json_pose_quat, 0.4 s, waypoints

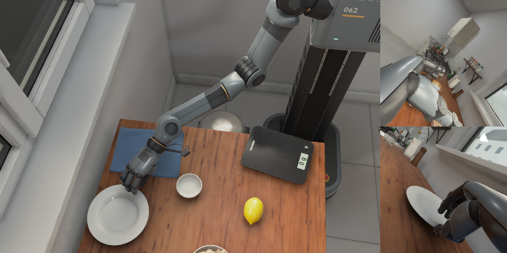R 576 -633 46, 45 -26 -85, 73 -43 52, 22, tips 17 28 124, 25 66 124, 6 66 125, -14 66 121. L 562 4 438, 28 -95 -13, -96 -28 -2, 96, tips 17 13 122, 29 -106 124, 6 -107 125, -18 -107 121. Camera 987 -324 1167, -50 -14 -85, -17 98 -6
{"right": {"position": [0.576, -0.633, 0.046], "rotation": [0.236, 0.835, 0.478, 0.136], "gripper": 0.022, "thumb": [0.017, 0.028, 0.124], "index": [0.025, 0.066, 0.124], "middle": [0.006, 0.066, 0.125], "ring": [-0.014, 0.066, 0.121]}, "left": {"position": [0.562, 0.004, 0.438], "rotation": [0.391, 0.598, -0.458, 0.529], "gripper": 0.096, "thumb": [0.017, 0.013, 0.122], "index": [0.029, -0.106, 0.124], "middle": [0.006, -0.107, 0.125], "ring": [-0.018, -0.107, 0.121]}}

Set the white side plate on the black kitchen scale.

{"right": {"position": [0.589, -0.632, 0.020], "gripper": 0.021, "thumb": [0.016, 0.028, 0.123], "middle": [0.006, 0.066, 0.124], "ring": [-0.015, 0.066, 0.121]}, "left": {"position": [0.561, 0.005, 0.438]}}
